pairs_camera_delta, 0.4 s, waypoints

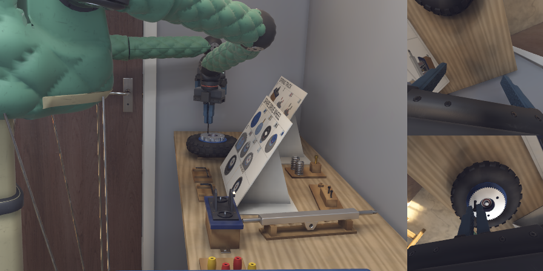R 18 -58 2095, -4 97 25, 92 13 -38, 7. L 27 -158 2280, -3 97 25, -85 -16 50, 110. Base. Camera 591, 3 -97 -25

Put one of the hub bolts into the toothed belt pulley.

R: position x=+0 y=+4 z=+0 grip=-7 | L: position x=+0 y=+0 z=+0 | base forward=+0 left=+0 turn_left=+0.0
